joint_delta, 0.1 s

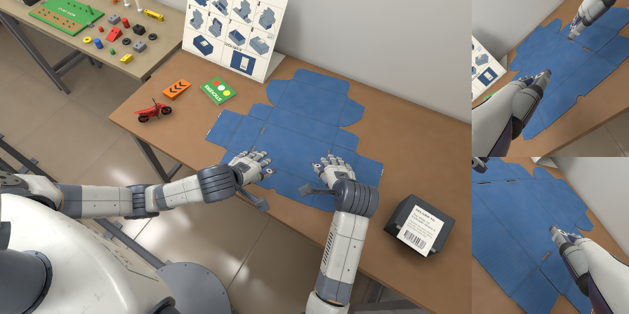R joints 23 30 -8 104 42 -84 -8, 568 -264 838, 0 0 -100, 90 43 0, 28, tips 56 104 74, 26 140 101, 5 154 102, -17 145 98, -39 121 88. L joints 29 -9 -52 112 -13 -114 47, 444 -81 880, 0 0 -100, -100 0 0, 28, tips 55 -104 75, 26 -140 101, 5 -153 102, -17 -143 100, -40 -122 87. Torso joints 649. Base. Camera 177 -250 1588, 40 31 -86, 55 -83 -5

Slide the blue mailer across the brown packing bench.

R508503500506504489506501t500500500i501502497m500500500r500500500l500502497 L508494504504501488495501i500497496m500501501r500498497l500499498 T481 B500500500
